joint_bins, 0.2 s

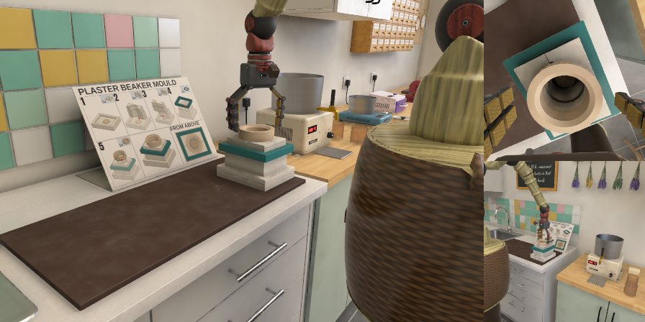R joints 20 9 45 91 0 35 13, 518 -178 158, 0 0 -100, -55 -84 0, 132. Torso joints 410. Camera 62 736 403, 46 -83 -32, -87 -49 2

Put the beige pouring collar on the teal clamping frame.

128 118 121 132 128 141 128 254 128
